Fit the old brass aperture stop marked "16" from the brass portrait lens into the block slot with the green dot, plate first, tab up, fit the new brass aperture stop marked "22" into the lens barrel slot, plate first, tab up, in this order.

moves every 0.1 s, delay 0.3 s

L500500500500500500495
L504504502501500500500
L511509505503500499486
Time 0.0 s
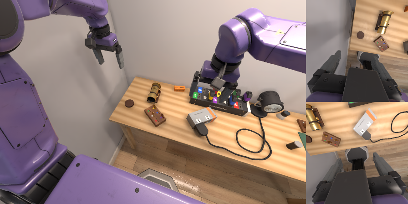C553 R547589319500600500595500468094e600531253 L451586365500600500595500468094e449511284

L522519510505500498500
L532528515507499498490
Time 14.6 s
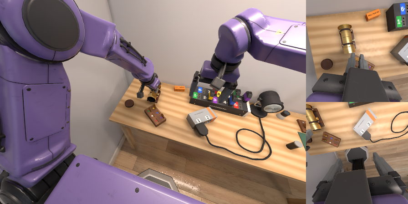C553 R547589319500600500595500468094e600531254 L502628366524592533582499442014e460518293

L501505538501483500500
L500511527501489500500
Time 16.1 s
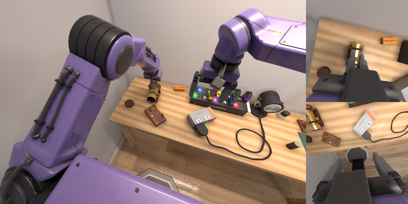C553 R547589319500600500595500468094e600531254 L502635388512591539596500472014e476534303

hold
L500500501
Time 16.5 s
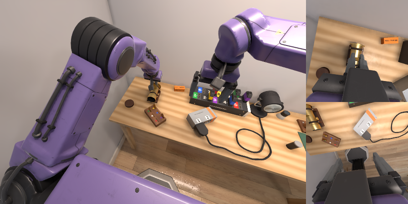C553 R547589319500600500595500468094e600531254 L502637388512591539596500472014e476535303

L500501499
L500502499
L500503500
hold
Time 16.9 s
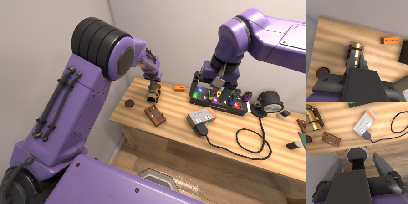C553 R547589319500600500595500468094e600531254 L502637388512591539596500472014e476535304

hold
L500500500
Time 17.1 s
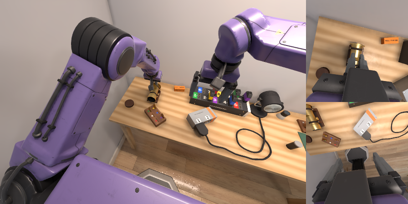C553 R547589319500600500595500468094e600531254 L502637388512591539596500472014e476535303

hold
hold
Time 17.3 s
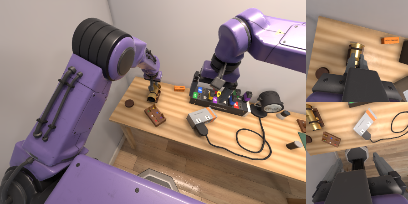C553 R547589319500600500595500468094e600531254 L502637388512591539596500472014e476535304

L500507500
L500515500
L500522500500500499500
L500524500
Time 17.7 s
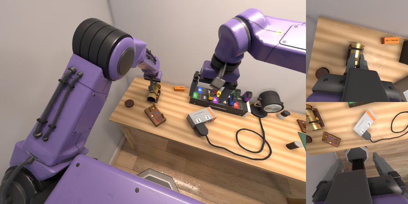C553 R547589319500600500595500468094e600531254 L502638388512591539596500472014e476535304

L500521500
L500517499
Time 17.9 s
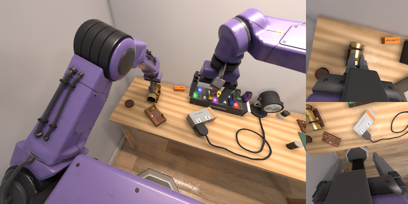C553 R547589319500600500595500468094e600531254 L502639388512591539596500472014e476536304

L500510499
hold
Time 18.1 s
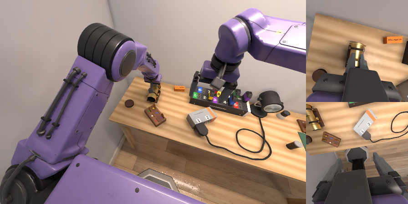C553 R547589319500600500595500468094e600531254 L502643388512591539596499472014e476538306

L500502500
hold
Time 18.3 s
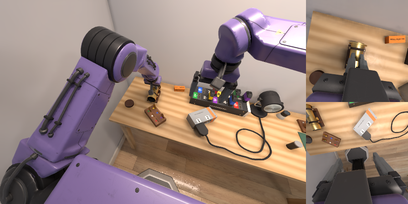C553 R547589319500600500595500468094e600531254 L502646388512591539596499472014e476540307

hold
hold
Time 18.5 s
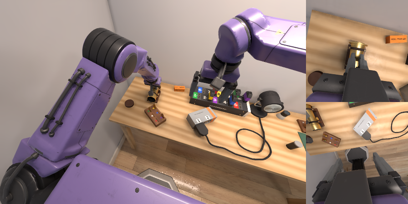C553 R547589319500600500595500468094e600531254 L502647388512591539596499472014e476540308

L500502500500500500514
hold
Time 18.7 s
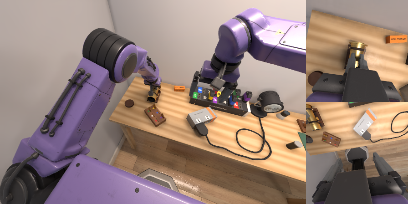C553 R547589319500600500595500468094e600531254 L502647388512591539596499472014e476540308

L500501500
hold
L500495500
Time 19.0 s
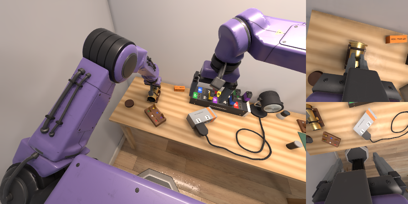C553 R547589319500600500595500468094e600531254 L502648388512591539596499472025e476541308

L500486500
L499474499500500500514
L499466495
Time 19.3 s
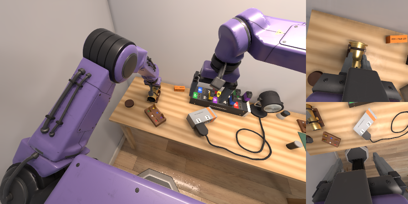C553 R547589319500600500595500468094e600531254 L502648388512591539596499472028e476541308

L497463490500500500537
L496464485
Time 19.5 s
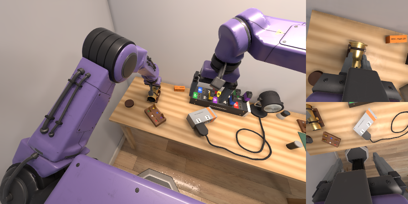C553 R547589319500600500595500468094e600531253 L502646388512591539596499472028e476540307

L495468483499500500523
L495474484
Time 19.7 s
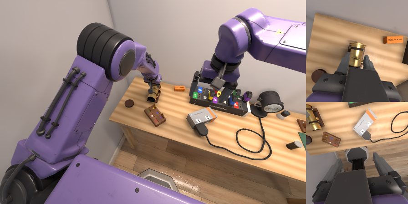C553 R547589319500600500595500468094e600531253 L502641388512591539596499472042e476536305

L496482487e498485484
L498490493e500492490
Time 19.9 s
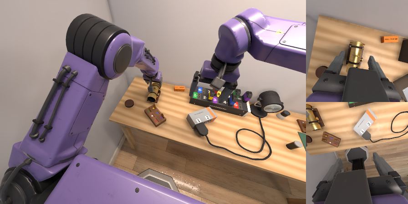C553 R547589319500600500595500468094e600531254 L501635385513591539596499472073e475532302

L499496497e502497495
hold
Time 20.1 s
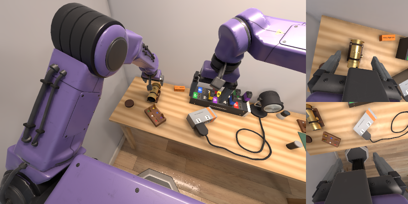C553 R547589319500600500595500468094e600531254 L500630383513591539596499472094e474528298

hold
hold
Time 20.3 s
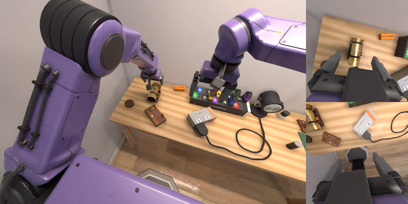C553 R547589319500600500595500468094e600531254 L500628381513591539596499472094e474526296

hold
hold
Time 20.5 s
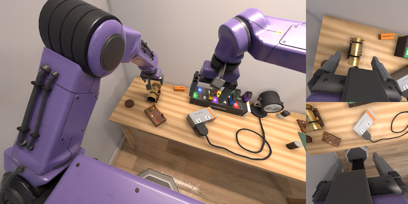C553 R547589319500600500595500468094e600531254 L500628381513591539596499472094e474526296

hold
hold
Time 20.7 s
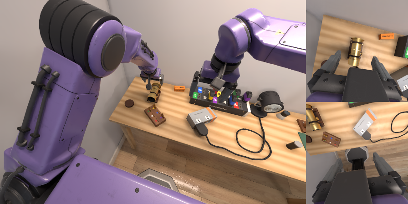C553 R547589319500600500595500468094e600531254 L500628381512591539596499472094e474526296

hold
hold
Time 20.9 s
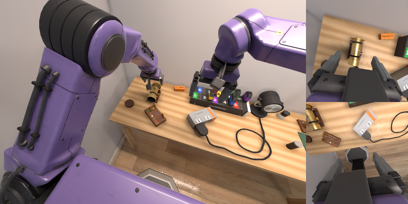C553 R547589319500600500595500468094e600531254 L500628381512591539596499472094e474526296

hold
hold
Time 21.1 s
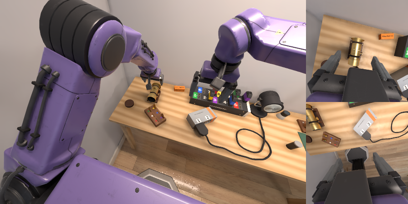C553 R547589319500600500595500468094e600531254 L500628381512591539596499472094e474526296

hold
hold
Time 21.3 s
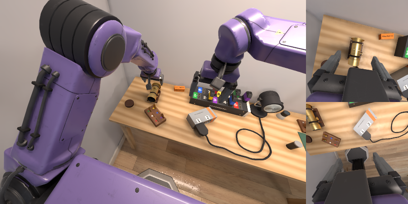C553 R547589319500600500595500468094e600531254 L500628381512591539596499472094e474526296

done
